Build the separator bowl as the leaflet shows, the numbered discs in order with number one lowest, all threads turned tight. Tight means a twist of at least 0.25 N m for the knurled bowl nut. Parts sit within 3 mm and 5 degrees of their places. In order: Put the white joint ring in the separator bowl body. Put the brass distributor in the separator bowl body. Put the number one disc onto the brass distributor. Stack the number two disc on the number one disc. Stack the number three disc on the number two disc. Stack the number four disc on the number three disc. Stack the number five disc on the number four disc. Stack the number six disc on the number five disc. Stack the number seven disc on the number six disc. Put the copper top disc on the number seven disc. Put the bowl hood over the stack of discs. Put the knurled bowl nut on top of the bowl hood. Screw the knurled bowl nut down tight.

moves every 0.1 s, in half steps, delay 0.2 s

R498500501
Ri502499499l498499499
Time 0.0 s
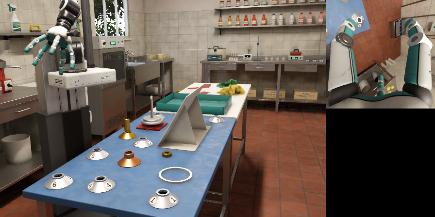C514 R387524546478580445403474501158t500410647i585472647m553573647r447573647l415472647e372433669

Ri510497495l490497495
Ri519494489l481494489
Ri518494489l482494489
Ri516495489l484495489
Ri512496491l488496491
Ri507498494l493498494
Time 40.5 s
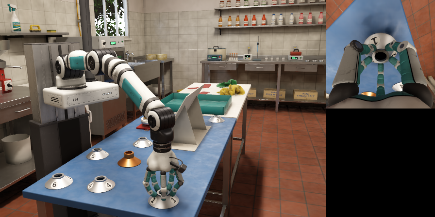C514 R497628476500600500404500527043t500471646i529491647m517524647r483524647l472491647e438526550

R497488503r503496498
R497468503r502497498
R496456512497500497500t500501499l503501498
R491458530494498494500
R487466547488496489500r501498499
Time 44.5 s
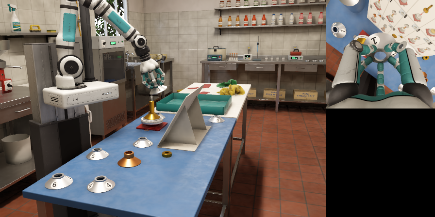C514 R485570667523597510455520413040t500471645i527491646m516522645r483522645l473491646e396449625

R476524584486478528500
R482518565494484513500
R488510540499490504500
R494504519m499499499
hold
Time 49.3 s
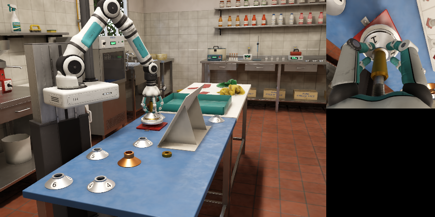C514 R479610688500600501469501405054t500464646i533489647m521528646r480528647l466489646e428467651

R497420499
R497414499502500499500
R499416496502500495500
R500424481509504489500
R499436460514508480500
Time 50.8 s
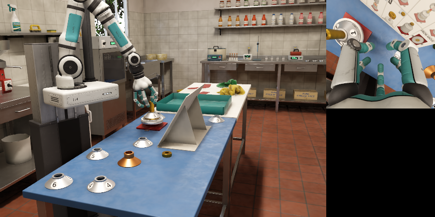C514 R475594643524597507439521424054t500464646i533489647m521528646r480528647l466489646e403450624

R483558400498530518500
R484552406498530520500
R489540419499526522500
R490528436499522522500
R494516458497514516500
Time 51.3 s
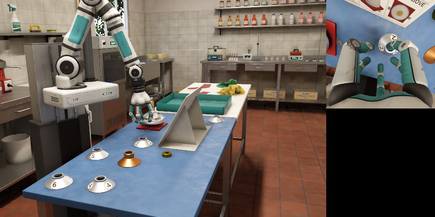C514 R471609618508600501418507443054t500464646i533489647m521528646r480528647l466489646e420456618

R497506478499506509500
R497502491
R499500496498502501500
R497498499
hold
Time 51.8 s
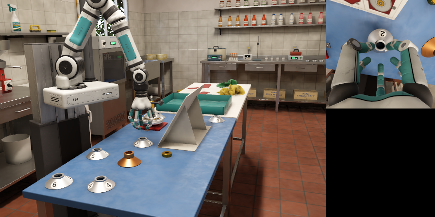C514 R470612612500600500414500449054t500464646i533489647m521528646r480528647l466489646e424458615

hold
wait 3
R497498503
hold
hold
hold
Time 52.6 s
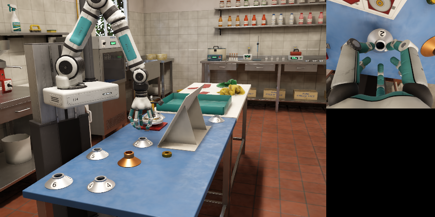C514 R470612612500600500414500449054t500464646i533489647m521528646r480528647l466489646e424458616

R496524501502498499500
R496550501
R496562501
R498560501
R498548501
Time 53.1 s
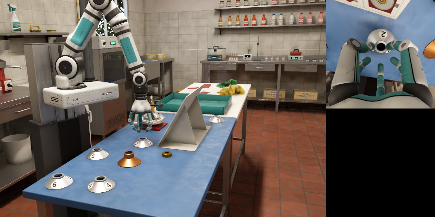C514 R470617612500600500415500448054t500464646i533489647m521528646r480528647l466489646e429461615

R497534499
R496518499
hold
hold
hold
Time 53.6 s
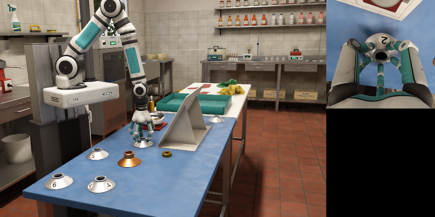C514 R470629612500600500415500448054t500464646i533489647m521528646r480528647l466489646e440469614

Rt500503500i497501500m499498500r502497500l503501500
Rt500506500i493502500m497495500r504494500l506502500
Rt500509500i490503500m495493500l509503500
Rt500504500i495501500m494493500r503496500l504501500
Rt500504500i500500499m500501500r501500499
Rt500501500i495502498m499498499r503497499l504501499
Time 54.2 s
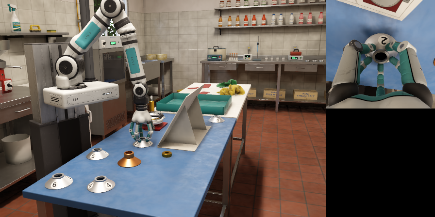C514 R470629613500600500415500448046t500470646i530490647m519525646r481525647l471491647e440468614

Rt500504498i492503497m496495497r505494497l508503497
hold
R498490501500498500500
R499468503
R502450512498496494500
R507440527498490488500
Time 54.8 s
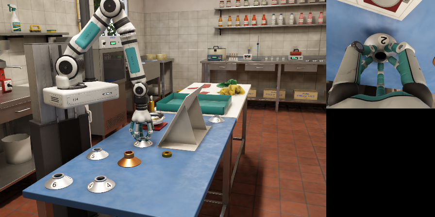C514 R470628613500600500415500448040t500473646i527491647m517523646r483523646l473491646e439468615

R514432548499484479500
R522420564500480470500
R524412576502476470500
R524408583502474476500
R524408587504474480500
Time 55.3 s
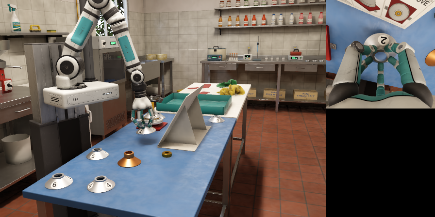C514 R474611622515599500422512438040t500473646i527491647m517523646r483523646l473491646e421456620

R524410589504476482500
R521412592505476484500
R518416595506474487500
R512422602503474501500
R507430607494474519500
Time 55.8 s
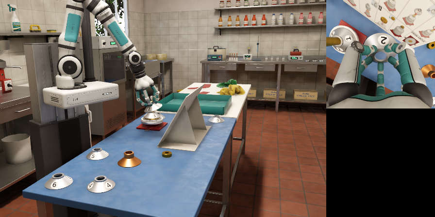C514 R481584649534594509445528422040t500473646i527491647m517523646r483523646l473491646e395449623

R499452608486472532500
R489482603480474541500
R486506594481478538500
R488520580488480527500
R492522556494486515500
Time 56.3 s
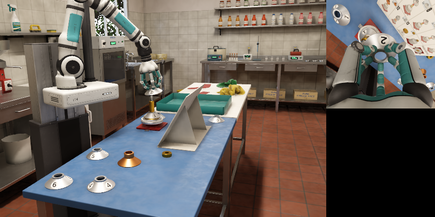C514 R480572677510599504461508408040t500473646i527491647m517523646r483523646l473491646e405452633

R496514531498492505500
R498504513
R499500504
hold
hold
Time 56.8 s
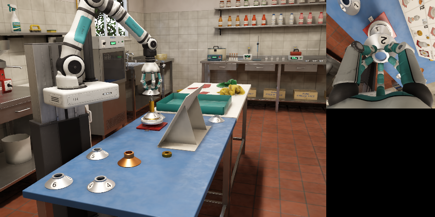C514 R478576688500600499469500405040t500473646i527491647m517523646r483523646l473491646e411455639

hold
hold
hold
R499498496
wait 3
R499518498
R499538498
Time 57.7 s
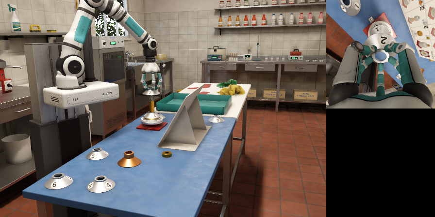C514 R479576688500600500469500405040t500473646i527491647m517523646r483523646l473491646e411455639

R499550498
R499554498
R499556496
R499554498
R497554499
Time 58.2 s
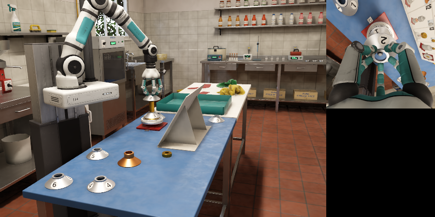C514 R479587688500600500469500405040t500473646i527491647m517523646r483523646l473491646e416457642

R497554499
R497558497
R499558498
R499548498
R499530498
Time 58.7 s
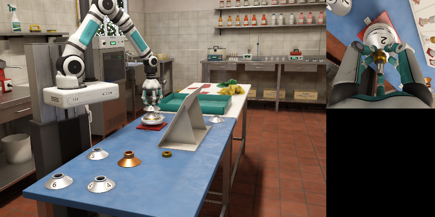C514 R479604688500600500469500405040t500473646i526491647m516523646r483523646l473491647e425465649

R497512499
hold
hold
R499500498
Rt500502499i495502498m498497499r502496498l504502498
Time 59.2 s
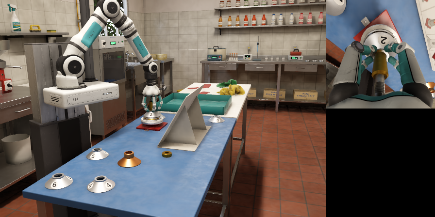C514 R479610688500600500469500405040t500473646i526491647m516523646r483523646l473491646e427467651

Rt500501500i498501500m499499500r501499500l502501500
Rt500499500i501500500m500501500r500501500l499500500
hold
Rt500499500i501500500m501501500r499501500l499500500
Rt500499500i502499500r499501500l499500500
Rt500497500i503499500m502503500r498503500l497499500
Rt500495500i506498500m503504500r497504500l494498500
Rt500495500l495498500
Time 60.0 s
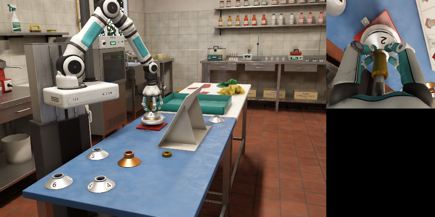C514 R479610688500600500469500405043t500471646i528491647m517524646r482524647l471491647e428467651

Rl497499500
Rt500498501
Rm501501501
hold
Rm501501500
hold
R497494499
R497474499
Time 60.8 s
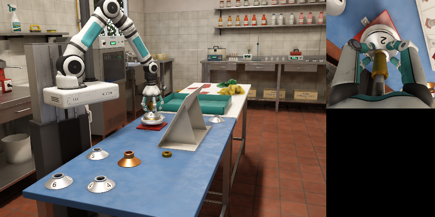C514 R479610688500600500469500405054t500465647i534489647m521529647r480528647l466489647e428467651

R499450498
R499428498
R497416499
R497412499501500497500
R500412500504500494500
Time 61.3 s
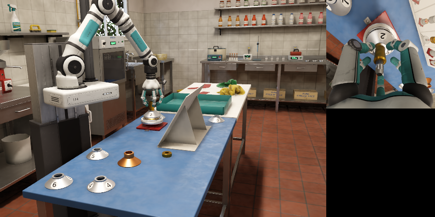C514 R479596688501600500469500405054t500465647i534489647m521529646r480528647l466489647e420460646

R511416502512500485500
R525426504517502477500
R551440506518506473500
R572456505515508476500
R571488499508510487500
